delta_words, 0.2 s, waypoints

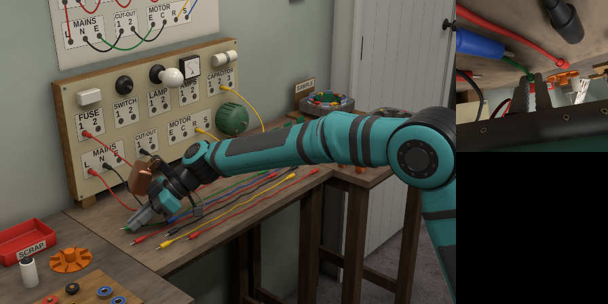R -246 699 1140, -77 60 -22, 28 0 -96, 10. Base. Camera 723, -1 41 91, 100 3 0

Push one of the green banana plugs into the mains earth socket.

R right 23 up 23 near 23 cw 4 tipleft 2 close 10 B500500500
